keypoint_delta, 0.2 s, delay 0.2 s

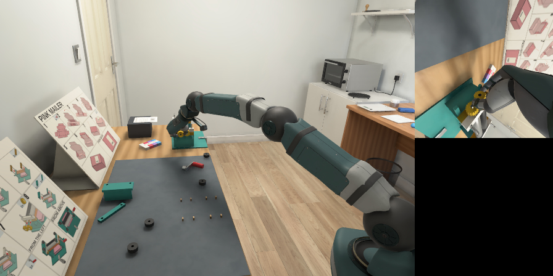R -113 447 1090, 12 65 75, -94 32 -13, 11, tips 19 29 124, 15 65 126, 7 45 64. Base. Camera 527, 0 39 92, 100 -1 0

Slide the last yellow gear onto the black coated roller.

R500501502488504500510497502t496511497i502487496m500500499 B500500500
